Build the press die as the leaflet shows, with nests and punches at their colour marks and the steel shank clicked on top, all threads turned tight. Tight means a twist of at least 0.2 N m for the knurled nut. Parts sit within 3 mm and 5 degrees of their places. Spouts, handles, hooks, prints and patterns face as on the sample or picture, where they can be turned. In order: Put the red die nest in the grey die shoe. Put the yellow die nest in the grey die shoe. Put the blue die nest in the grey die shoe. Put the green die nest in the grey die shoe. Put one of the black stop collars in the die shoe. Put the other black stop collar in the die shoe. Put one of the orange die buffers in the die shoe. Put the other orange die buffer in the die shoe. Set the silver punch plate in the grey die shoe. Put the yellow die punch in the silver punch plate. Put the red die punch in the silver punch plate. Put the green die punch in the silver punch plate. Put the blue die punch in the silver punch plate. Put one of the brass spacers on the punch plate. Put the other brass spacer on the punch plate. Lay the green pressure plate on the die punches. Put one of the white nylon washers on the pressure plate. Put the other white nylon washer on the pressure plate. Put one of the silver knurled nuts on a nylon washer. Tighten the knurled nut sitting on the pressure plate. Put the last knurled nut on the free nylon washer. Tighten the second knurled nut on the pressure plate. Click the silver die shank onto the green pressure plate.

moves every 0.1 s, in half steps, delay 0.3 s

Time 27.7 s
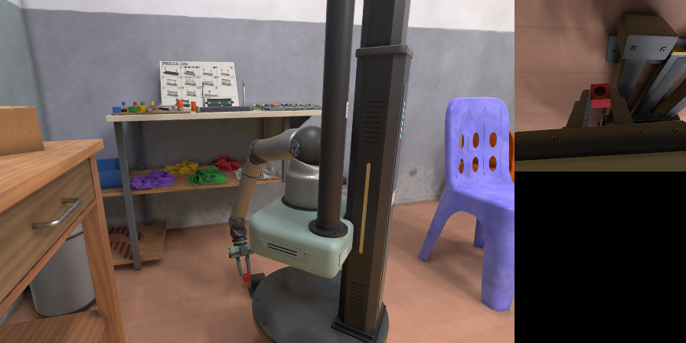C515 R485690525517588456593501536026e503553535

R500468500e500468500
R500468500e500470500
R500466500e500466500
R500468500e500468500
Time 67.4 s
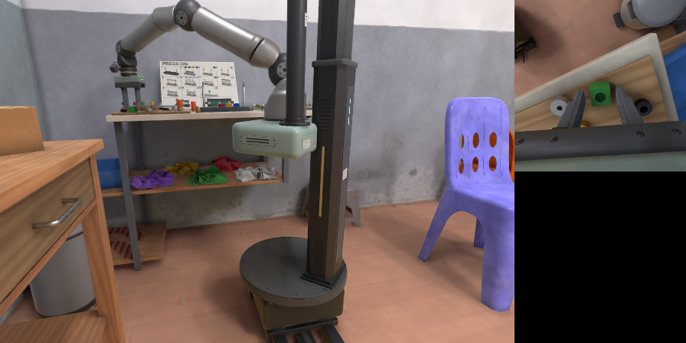C515 R367513565500600500401500512042e443434521

R500500500500502500460
R500500500500500500473
hold
hold
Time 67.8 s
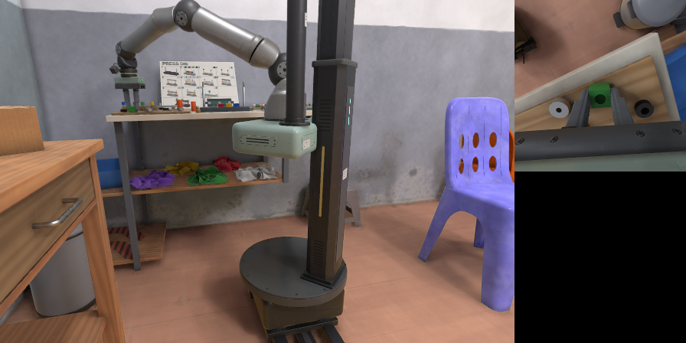C515 R367514565500600500401500513026e443434521

hold
R500490500
R506478500500502500500
R523466503500510500500
R544458507500518500500e525454480
R565450516500524500500
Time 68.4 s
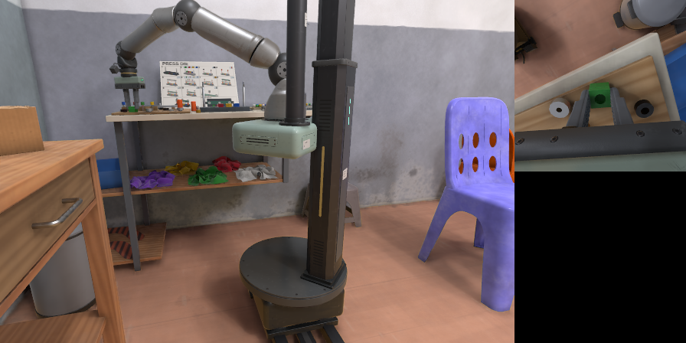C515 R367512565500600500401500513026e444433521

R578450526501526499500
R587452537501528499500
R588458539499530499500
R590460540499530499500
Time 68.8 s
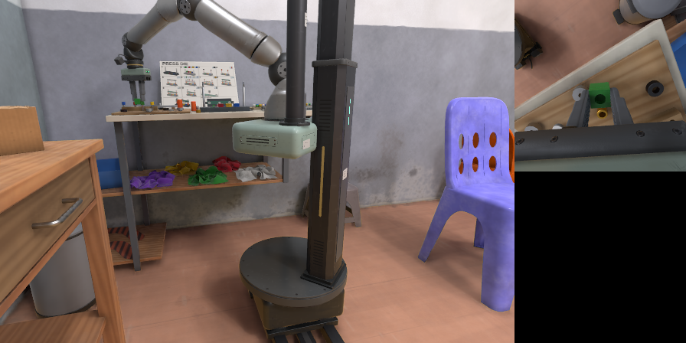C515 R378502567499600500404499527026e452420517

R590462543500530500500
R588462541500530500500
R590462543500528500500
R590462543500528497500
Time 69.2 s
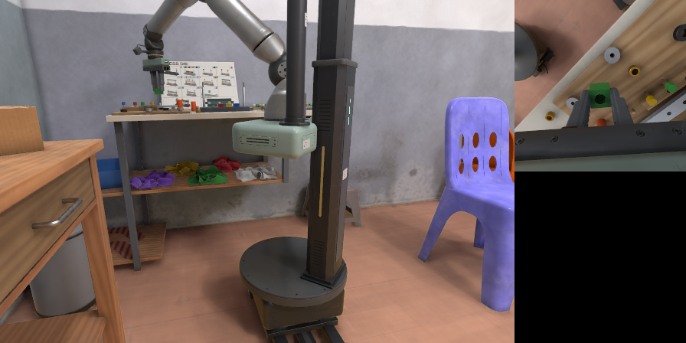C515 R398493576500600500412500548026e464409517

R588462544500530497500
R588464544500530500500
R591466544500530500500
R590478546500530500500
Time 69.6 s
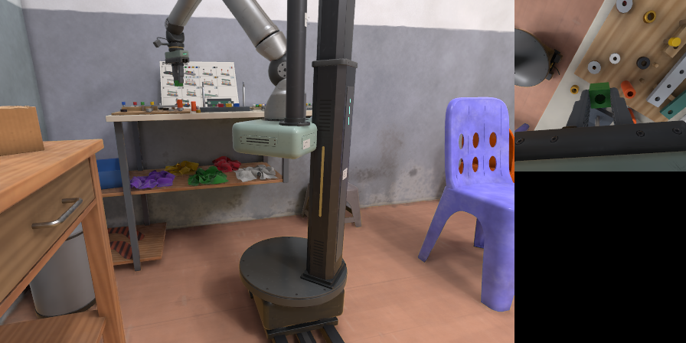C515 R418485585500600500426500567026e474401518

R585494550500530500500
R573526549499528499500
R553560546499528499500e476518524
R526586536501530499500e456530525
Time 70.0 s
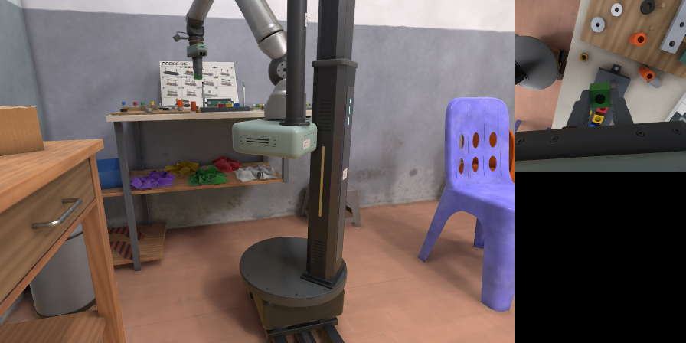C515 R438479596499600500444500583026e482397520

R503594525503528500500
R490584516500524500500
R489570509500520500500
R492548506501512501500
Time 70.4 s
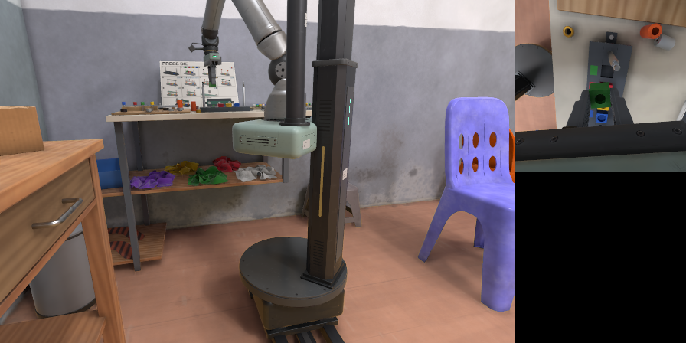C515 R448493605500600500464500593026e475403526

R494526503501506501500
R497510500
R499504499
R500500500
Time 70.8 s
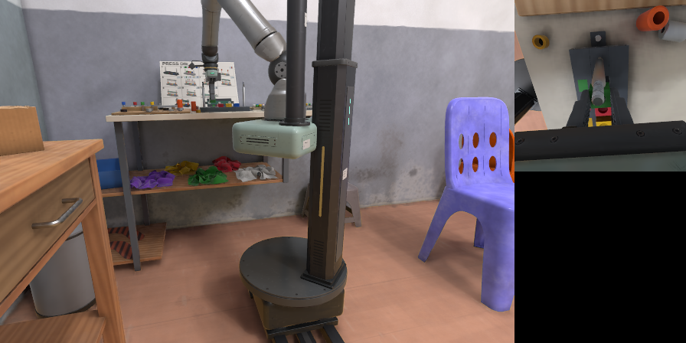C515 R446507607500600500476500597026e469408529

hold
R500500500
R500506500
R500512500
R500514500
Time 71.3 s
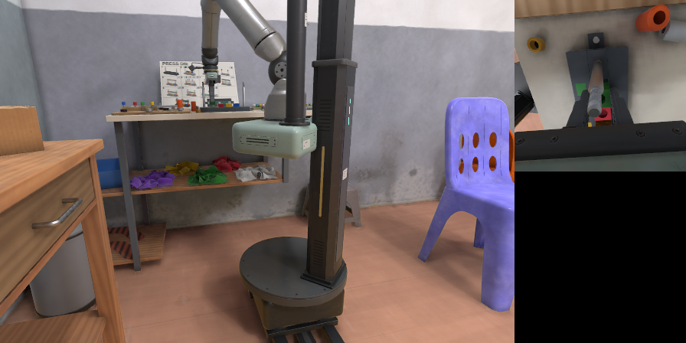C515 R446508607499600500476500597026e469408530

R500512500
R500512500
R500512500
R500510500
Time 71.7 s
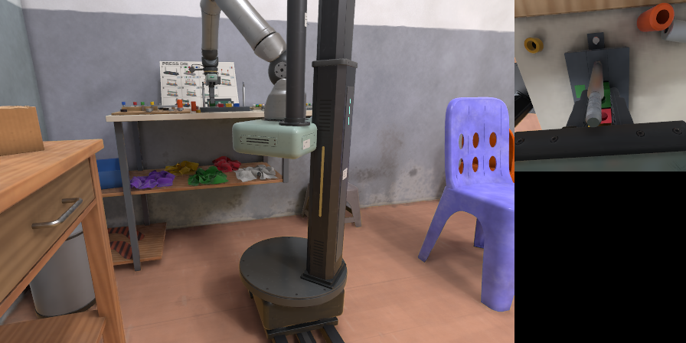C515 R445510607499600500476500597026e468409530

R500506500
R500504500
hold
hold
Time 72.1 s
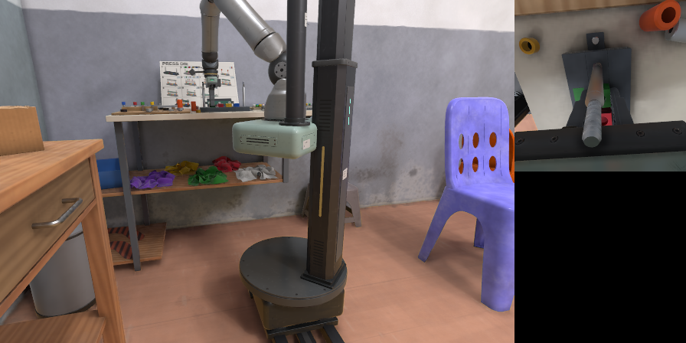C515 R446513607500600500476500597026e467410531

R500500500500500500512
hold
hold
hold
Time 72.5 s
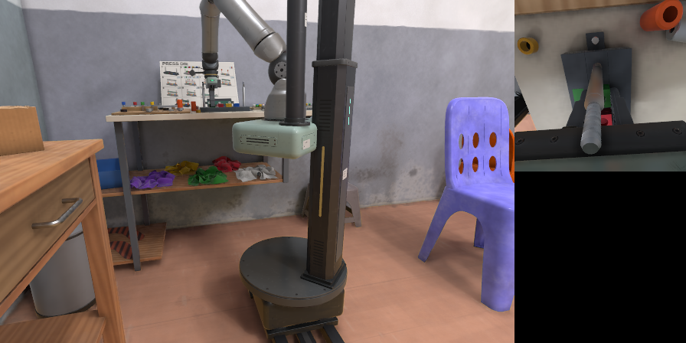C515 R446513607500600500476500597027e467410531

R500498500
R500490500
R500480500500500500504
R500462500500502503500
R497442500500504506500
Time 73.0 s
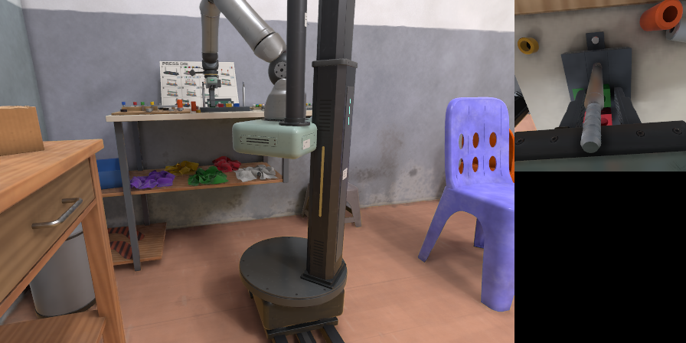C515 R446512607500600500476500597038e467409531

R496422499499508510500
R490410499499510513500
R477406497499510516500
R460412492499510516500
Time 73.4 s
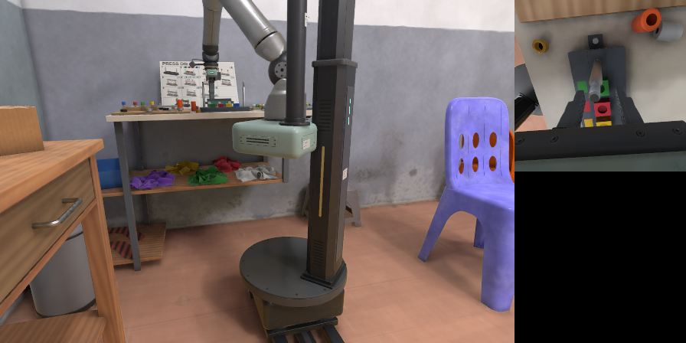C515 R445500607495600500480499598042e473404528

R438430487499510516500
R419454483499510516500
R405484480499510516500
R399506480497510517500
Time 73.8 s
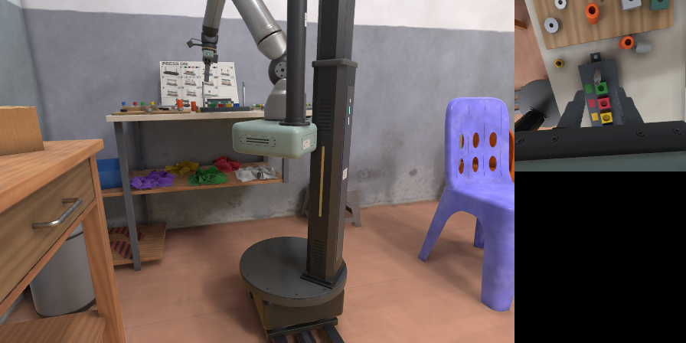C515 R436481605483599500488498599042e479399524

R401524481497512517500e462522496
R406536481499512516500e460524495
R412548481500510517500e463524498
R422560485500510517500
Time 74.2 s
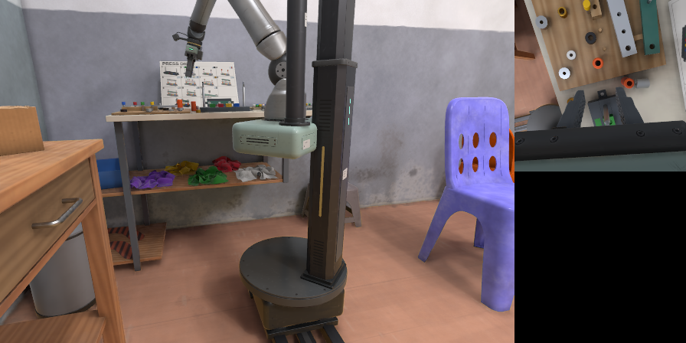C515 R415481601471596500496499600042e473403523

R435572487500510517500
R448578491499510516500
R466572495499508513500
R483562497500508511500
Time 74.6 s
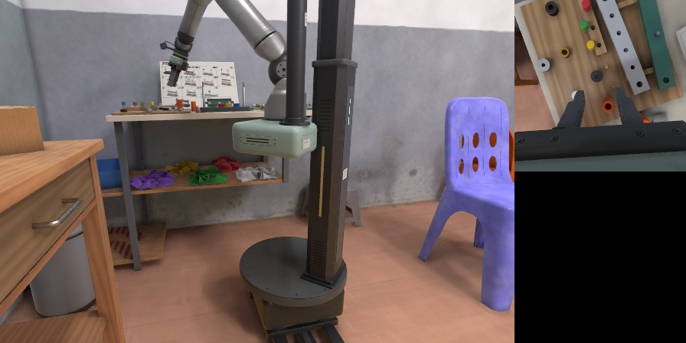C515 R397494597460592503504499600042e465409523

R494542500500506508500
R500524500
R500510500500500503500
hold
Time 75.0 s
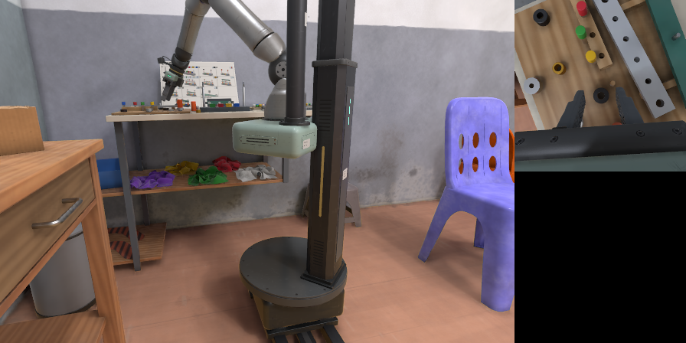C515 R391507596453588505510500599042e462412526

R500500500
hold
R500500500
R500506500
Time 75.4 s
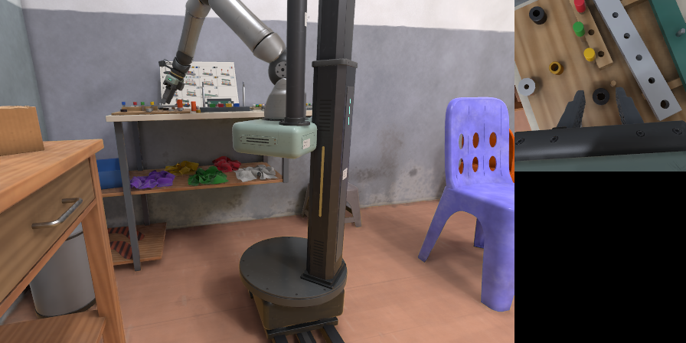C515 R392509596452587505510501599042e462413527

R500512500
R500522500
R500528500
R500524500
R500516500
hold
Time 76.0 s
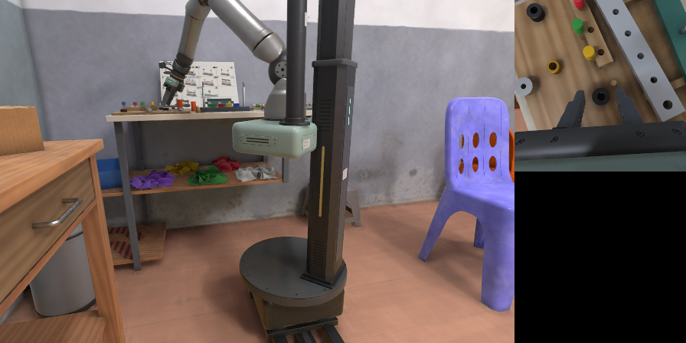C515 R391512596452587505510501599042e461414528

hold
R500500500500500500460
R500500500500500500460
R500500500500500500460
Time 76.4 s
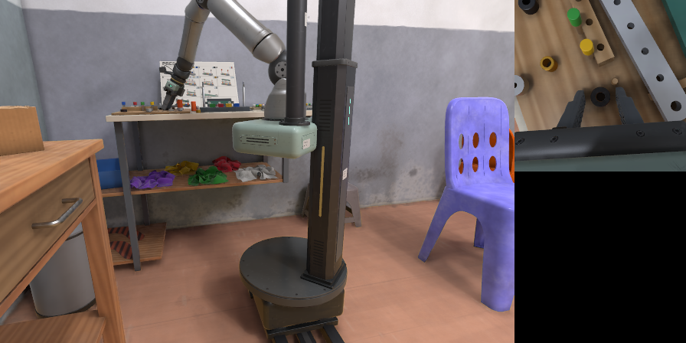C515 R391515596452587505510501599042e460415529

hold
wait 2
R500490500
R501478501
R507460501
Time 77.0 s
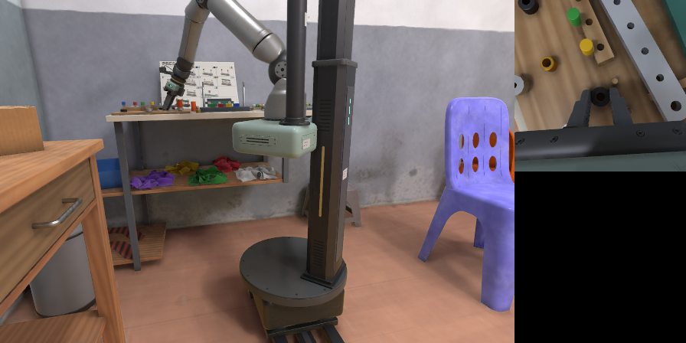C515 R391515596452587505510500599025e460415529

R517444503
R538430507
R555426512
R568430513e549462484
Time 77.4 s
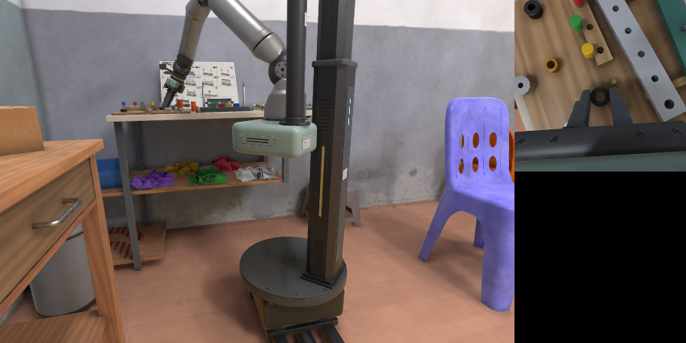C515 R393509597452587505510500599025e464411527

R575434515
R579438513
R584444517
R584450517
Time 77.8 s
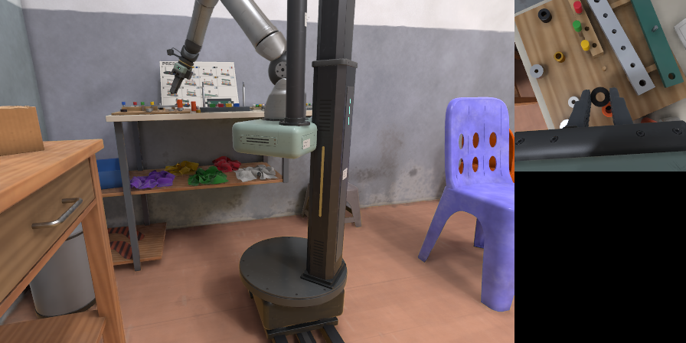C515 R406493599451587505510500599025e475402524

R582456516
R575472515
R561490512499502499500
R535506507
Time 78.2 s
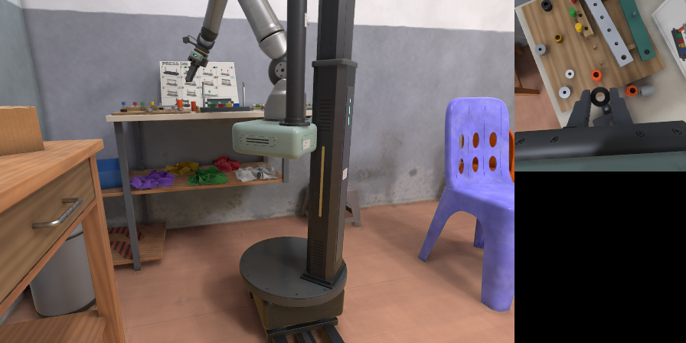C515 R424480603451587505510500599025e488395523

R511514503
R500512500
hold
R500500500
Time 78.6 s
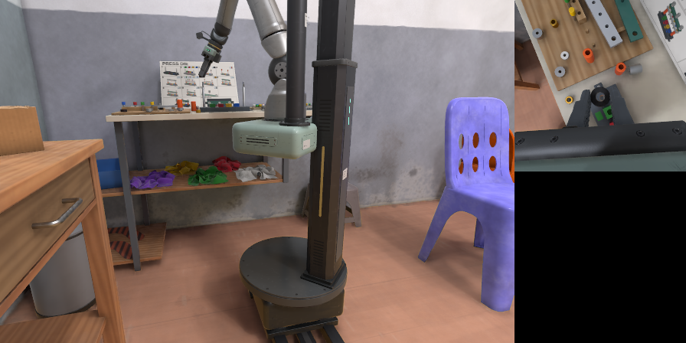C515 R435479605452588505511501599025e492394523

hold
R500502500
R500508500501500501500
R500514500
R500514500
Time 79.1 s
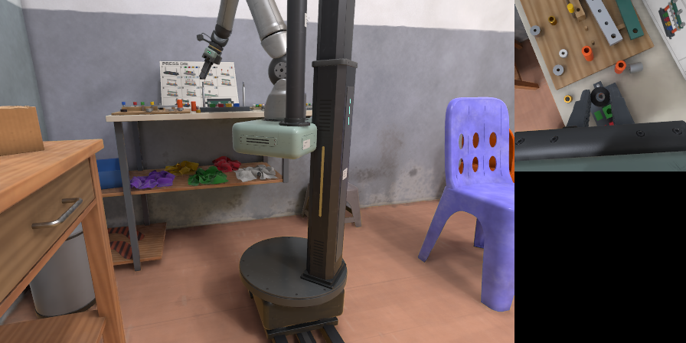C515 R435480605452588505511501599025e492394523

R499514501
R500520500
R500528500
R500532500
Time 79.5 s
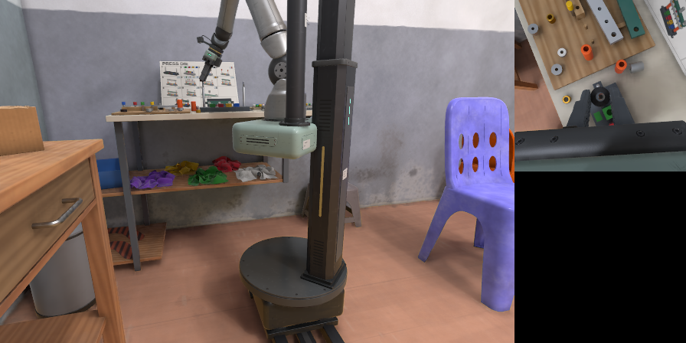C515 R435483605451587505511500599025e491394524

R500534500
R500540500
R500548500
R500556500
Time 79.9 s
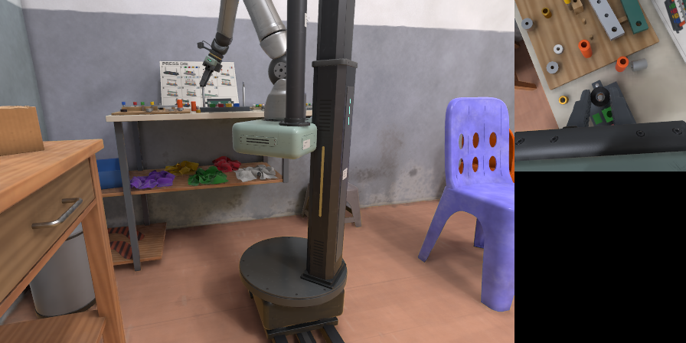C515 R435490605452587505511500599025e488396526

R500558500
R500560500e471520519
R500556500
R500542500
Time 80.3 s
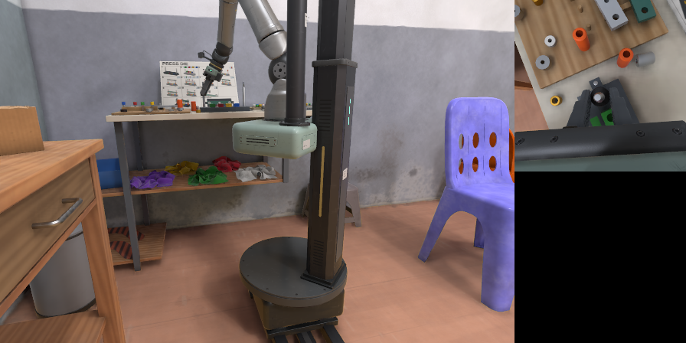C515 R435502605451587505511500599025e484399530

R500526500
R501512499
hold
hold
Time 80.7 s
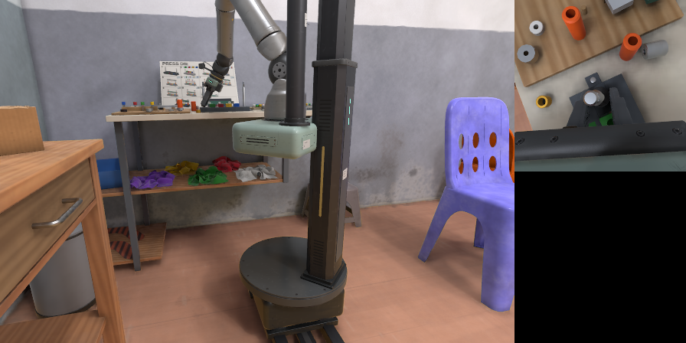C515 R435512605451587505511500599025e479403534

R500500500500500500513
hold
hold
hold
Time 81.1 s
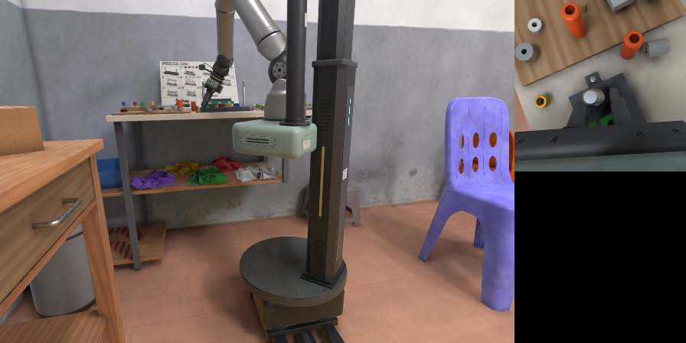C515 R435512605451587505511500599028e479403534

R500494500
R500484500
R500466500500500500504
R500446500
R500422500
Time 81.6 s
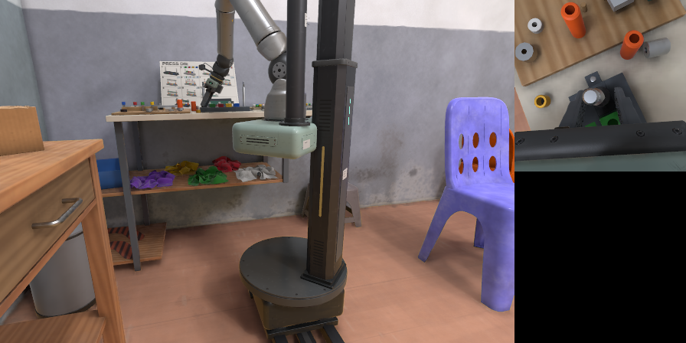C515 R435511605451587505511500599038e480402533

R497406500
R489396497
R477398492
R455414484
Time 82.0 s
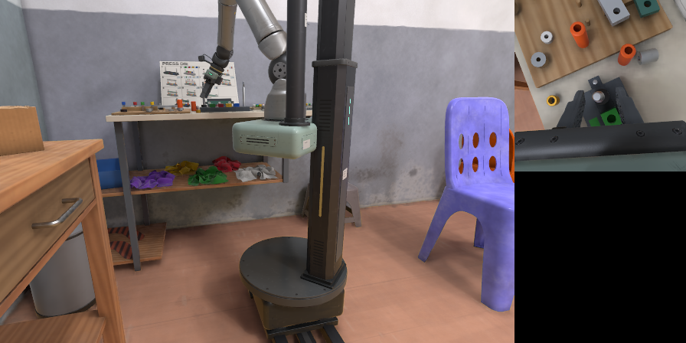C515 R435497605451587505511500599042e487397527

R429440475
R409474470
R402504466e450518485
R401524464
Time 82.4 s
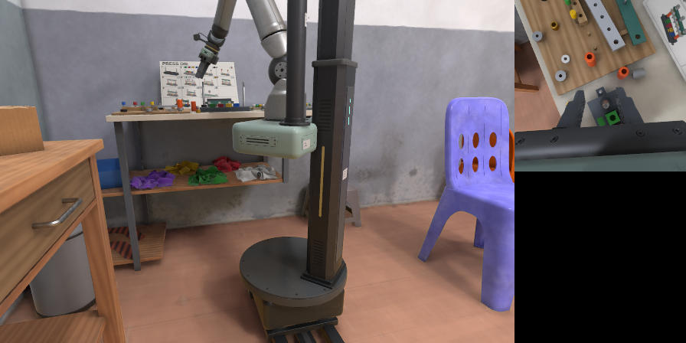C515 R427476602451587505511500599042e490394521

R403536464
R406540467
R406540467
R406540467
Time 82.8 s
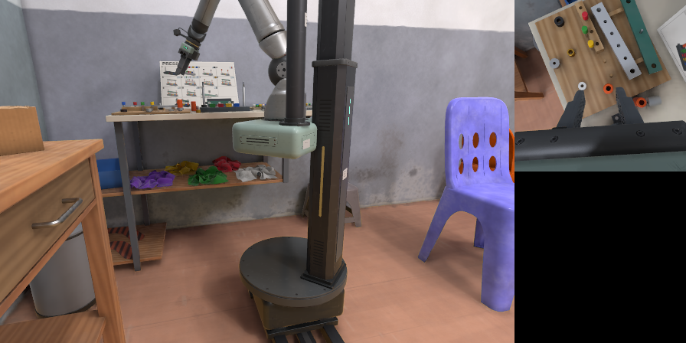C515 R406478594452587505511500599042e478399518

R406542467
R406542467500498500500
R406542467
R408544469
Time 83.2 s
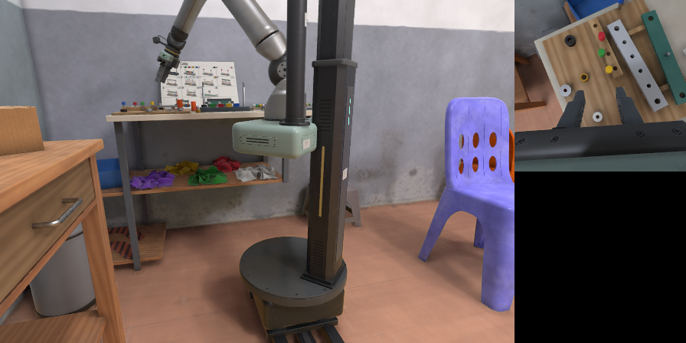C515 R385487587452587505511500599042e465408517

R411546469
R420548473
R436548477
R456542485
